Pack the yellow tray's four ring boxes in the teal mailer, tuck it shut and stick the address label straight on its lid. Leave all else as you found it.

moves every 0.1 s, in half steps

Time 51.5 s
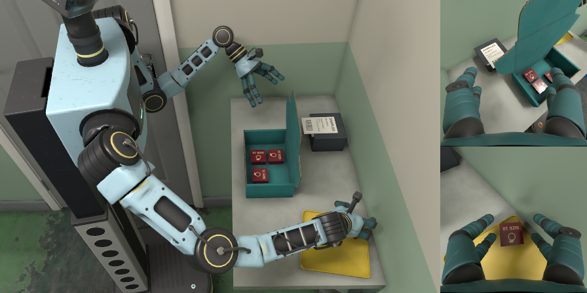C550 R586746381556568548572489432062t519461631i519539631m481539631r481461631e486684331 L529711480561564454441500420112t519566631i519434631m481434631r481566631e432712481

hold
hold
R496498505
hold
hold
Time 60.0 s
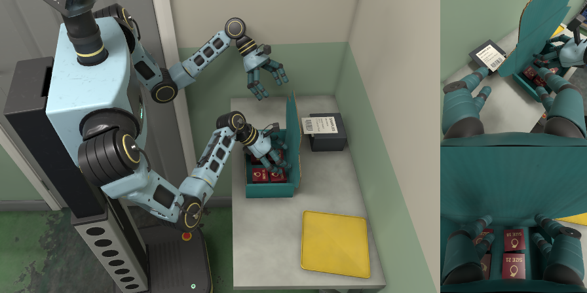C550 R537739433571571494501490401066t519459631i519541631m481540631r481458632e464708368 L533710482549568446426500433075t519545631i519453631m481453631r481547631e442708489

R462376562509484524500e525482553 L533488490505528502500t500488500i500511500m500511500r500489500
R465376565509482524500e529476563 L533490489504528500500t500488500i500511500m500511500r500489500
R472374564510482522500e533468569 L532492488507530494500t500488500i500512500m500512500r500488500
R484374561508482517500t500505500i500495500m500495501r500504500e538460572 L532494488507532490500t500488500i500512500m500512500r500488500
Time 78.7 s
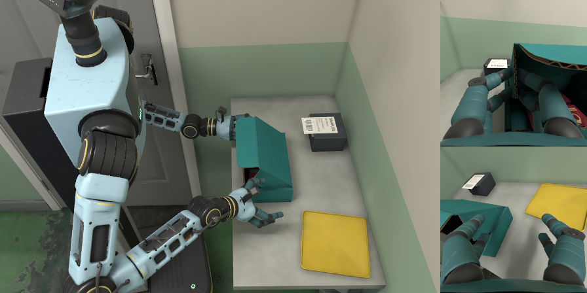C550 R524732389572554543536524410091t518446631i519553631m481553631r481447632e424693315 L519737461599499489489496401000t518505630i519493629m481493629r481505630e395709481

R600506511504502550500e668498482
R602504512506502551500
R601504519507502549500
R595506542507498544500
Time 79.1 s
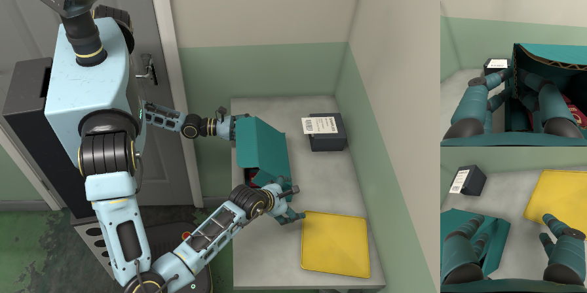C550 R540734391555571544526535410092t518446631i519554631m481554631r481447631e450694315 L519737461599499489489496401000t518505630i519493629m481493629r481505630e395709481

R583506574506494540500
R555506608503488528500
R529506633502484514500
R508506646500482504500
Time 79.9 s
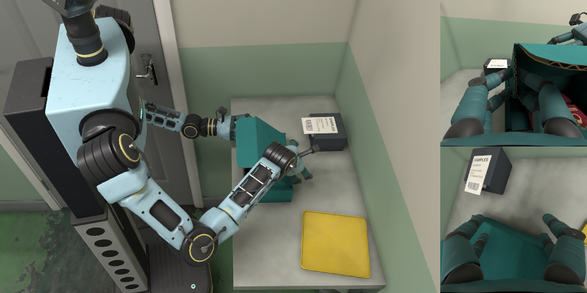C550 R549738427536578551533540415092t518446631i519554631m481554631r481447631e474700344 L520737461599499489489497401000t518505630i519493629m481493629r481505630e395709481

R480516541500490496500 L497500501t500478486i500530479m500531478r500468476
R482512521 L496500500t500492496i500511495m500512494r500488494
R490508509499496497500 Lt500501500i500499500m500499500r500501500
Lt500503500i500497500m500497500r500503500
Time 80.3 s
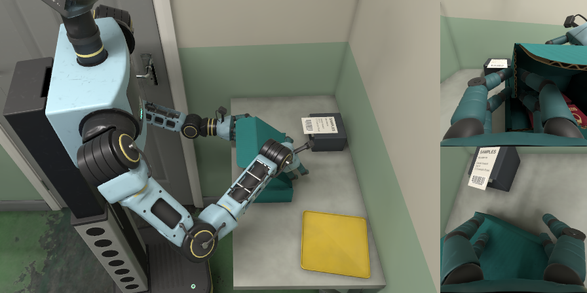C550 R546740431536578552537539416092t518446631i519554631m481554631r481447631e474701346 L519737461599499489489496401000t518507630i519492630m481491630r481507631e395709481

L496500500t500505500i500495500m500496500r500505500
Lt500517500i500483501m500484501r500518500
Li500482501m500481500r500516500
Rr500499500 Lt500511500i500489501m500485500
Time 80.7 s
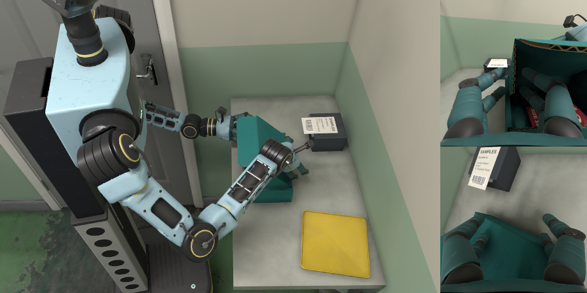C550 R546740431536578552537539416092t518446631i519554631m481554631r481446631e474701347 L519738461599499489488496401029t518522631i519477631m481476631r481521631e395709482

Lt500504500m500496500
Lr500502500
Rr500499499
R496500500
Lm500501500
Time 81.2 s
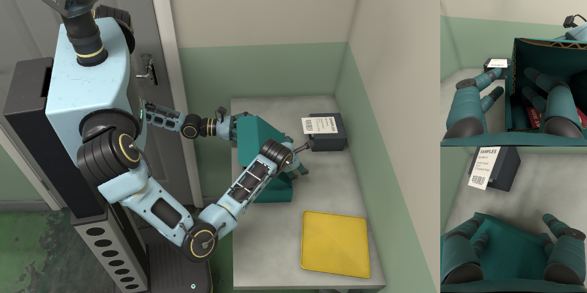C550 R546740431536578552537539416092t518446631i519554631m481554631r481446631e474701347 L519738461599499489488496401032t518524631i519476631m481475631r481524631e395709482

hold
hold
R497498501
Rr500501501 L496498500
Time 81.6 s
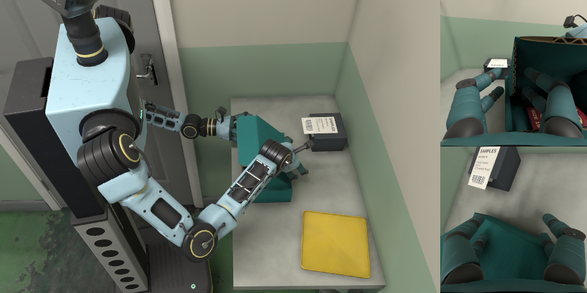C550 R546740431536578552537539416092t518446631i519554631m481554631r481445630e474701346 L519738461599499489488496401032t518524631i519476631m481475631r481524631e395709482

L482498501
L462498501t500496500i500504500m500504500r500496500
L435496499502502501500
L410494495502504501500t500496500i500505500r500496500
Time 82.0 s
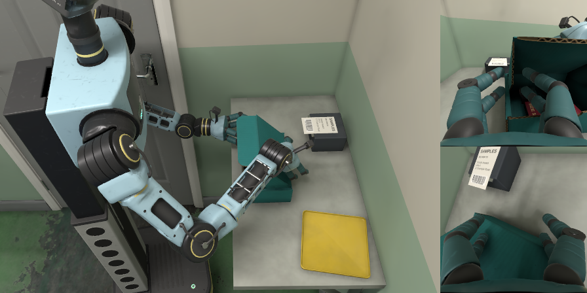C550 R546740431536578552537539416092t518446631i519554631m481554631r481446631e474701346 L513737461599500488488497401026t518521631i519479631m481478631r481521631e391708482

L392488487504512500500t500496500i500504500m500504500r500496500
L387482474505518498500t500496500i500504500m500504500r500496500e423448540
L412462452506522501500t500496500i500504500r500496500
L445442427504522502500t500496500i500504500m500504500r500496500
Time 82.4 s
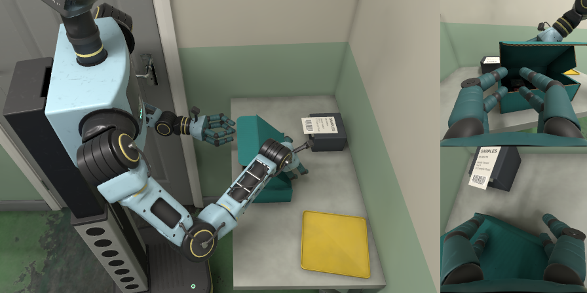C550 R546740431536578552537539416092t518446631i519554631m481554631r481446631e474701347 L496733456598501479479499402017t518516631i519483631m481482631r481517631e378700487

L478426411503522503500t500496500i500504500r500496500
L497418403502520505500t500496500i500504500m500504500r500496500
L504416403502520505500t500496500i500504500r500496500
L505416406502518505500t500496500i500504500m500504500r500496500
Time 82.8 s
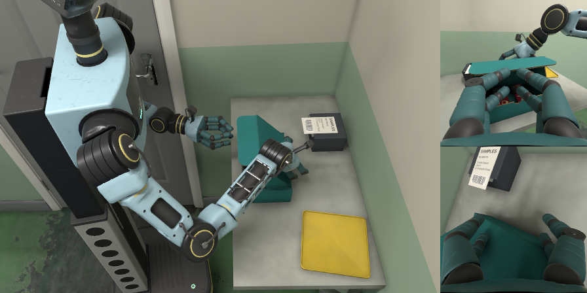C550 R546740431536578552537539416092t518446631i519554631m481554631r481446631e474701347 L495721440595505469468500405008t518512631i519488631m481486630r481512631e375697485

Rr500501500 L502430422502516505500t500496500i500499500r500496500
L502446442501512503500t500496500m500504500r500499500
L500468465t500496500r500502500
L500484485500506500500t500496500m500504500
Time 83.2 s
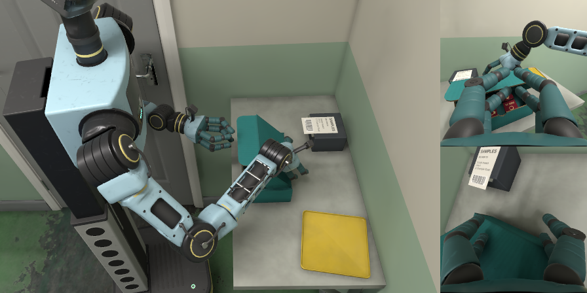C550 R546740431536578552537539416092t518446631i519554631m481554631r481446631e474701347 L496712431593507463463500407004t518507631i519486631m481490630r481511631e375698481

L498494495t500497500
Rr500501500 Lm500504500
Lm500504500
hold
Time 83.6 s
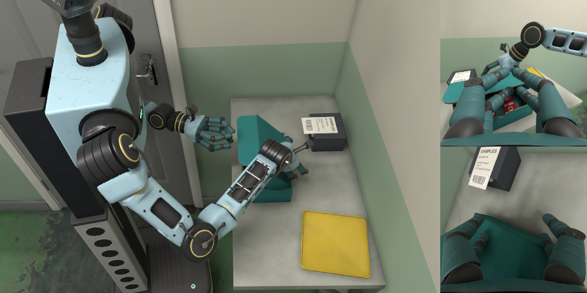C550 R546740431536578552537539416092t518446631i519554631m481554631r481446631e474701347 L496712431592507462462500408002t518505631i519486631m481494631r481512631e375698481

Lt500497499i500506498m500504498r500495498
L500500500t500487493i500521490m500518489r500479490
L514496498t500477485i500535477m500531476r500465477
L529494493500498500500t500476482i500536473m500534472r500464473
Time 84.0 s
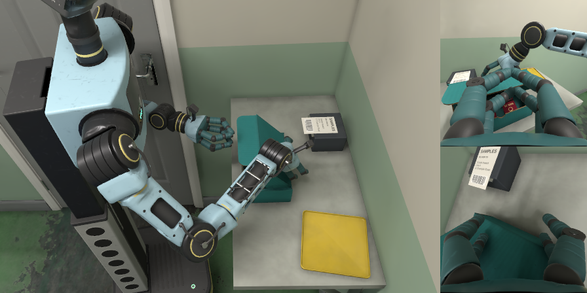C550 R546740431536578552537539416092t518446631i519554631m481554631r481446631e474701347 L497712430592507462462500408000t518501629i519491629m481497628r481507629e376699481

R497500501500500500500 L543494491t500482488i500528482m500526481r500473482
Rr500501500 L549500489t500489493i500519489m500518488r500481489
R496500500501502503500 L536514492500498500500t500496498i500510495m500508495r500491495
R494498499 L521528496t500502500i500500499m500499499r500501499
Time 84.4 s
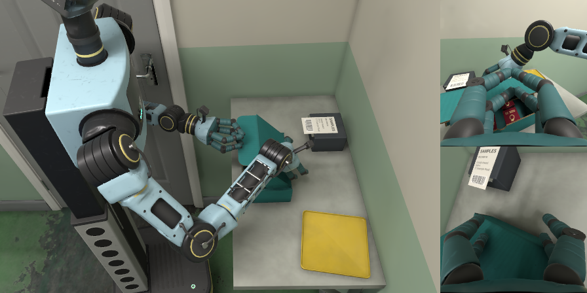C550 R546740431535578552536540416092t518446631i519554631m481554631r481446631e474701347 L505713429593507463463500407000t518502629i519491629m481497629r481508629e382703477

R494498499500502500500 L509540500499500497500t500503501i500497500m500497500r500503500
R494498499499502497500r500501500 L504548502497500497500
R496500500498502495500 L504550502498500495500m500498501
R496500500498502495500 L505552502498500495500t500490494i500516492m500514492r500484492
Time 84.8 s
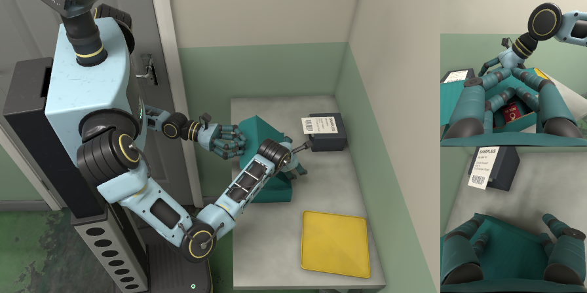C550 R545740431537577551536539415092t518446631i519554631m481554631r481446631e473702347 L506720429593504463463500407000t518504630i519488629m481496628r481511629e385705479

R496500500497500492500 L508550501497500492500t500479486i500532479m500528479r500469478
R493502501498498490500 L511550500497500492500t500474480i500537470m500533469r500463469
R493502501497496488500 L509548500498500490500t500481486i500530478m500526478r500470477
R493502501497496488500 L507546499497500492500t500506503i500494503m500491505r500506503
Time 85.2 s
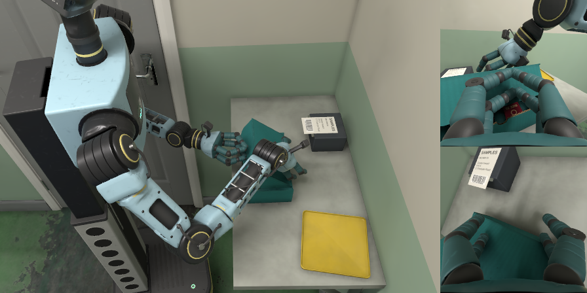C550 R545740431541576551539536415092t518446631i519554631m481554631r481447631e472702346 L507728429593499463463500407000t518501627i519492628m481499625r481508628e390707481

R493502501497496488500 L504540500t500507504i500493504m500489506r500507504
R493502501496496489500 L502534501497500497500m500489505r500507503
R494502499497498492500r500499500 L502524501t500503502i500497502m500492504r500503502
Lt500500501i500501500m500494503r500500501
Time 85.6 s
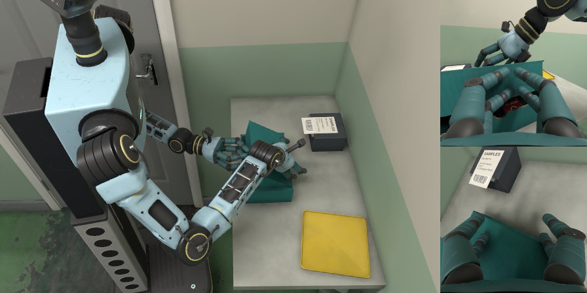C550 R544740431544575550542532415092t518446631i519554631m481554631r481446631e471703345 L508734429593496463463500407006t518508631i519486631m481495628r481515631e393708482

R496502500 Lt500499500i500503500m500495503r500498500
Rr500500501 Lt500495497i500507496m500500499r500493496
L500498500t500483490i500525486m500518489r500475485
Lt500474482i500537472m500531475r500462471
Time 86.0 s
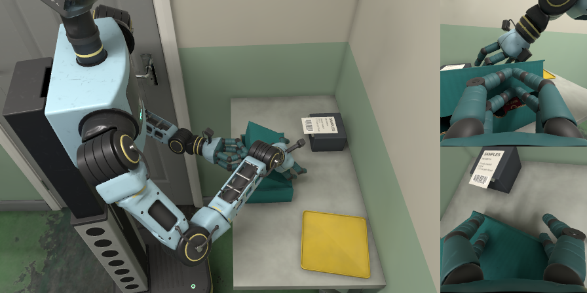C550 R544740431544574550542532415092t518446631i519554631m481554631r481446631e471703345 L508734429593497463463500407000t518503629i519493628m481498626r481508628e393709482

Lm500529476
Lt500483489i500526482m500521485r500474482
Lt500490493i500517489m500513492r500482489
Rr500499500 Lt500496497i500508495m500504497r500491495
R495502502499498497500 L498502499t500502500i500498500m500494502r500501500
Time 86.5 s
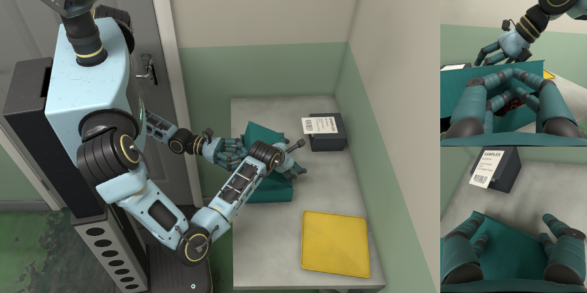C550 R544740431544574550542532415092t518446631i519554631m481554631r481446632e471703345 L508734429593497463463500407000t518504628i519493628m481498625r481509628e393709482

R495504502496496494500 L495508498501498498500t500504502i500495502m500491504r500504502
R490504502495492491500r500499499 L488518497t500505502i500494502m500490504r500505502
R488506501492492488500 L485526500t500510502i500492502m500486505r500508502
R488508503491490485500 L479520508505498502500t500515502i500489502m500482505r500511502
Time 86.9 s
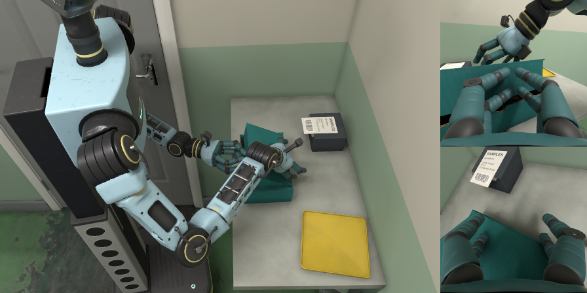C550 R544740431547573550546529416092t518446631i519554631m481554631r481445631e470703344 L506737429593496464464500407010t518511630i519486630m481493627r481515630e393709482

R489508504488490484500 L472502523513494506500t500515501i500489502m500481504r500511501
R489510504488488484500r500501500 L468482538522492510500t500509500m500483503r500507500
R491512505486488483500 L467472549529490513500m500486503r500503500
R491514505486486483500 L475466557535490515500i500499500
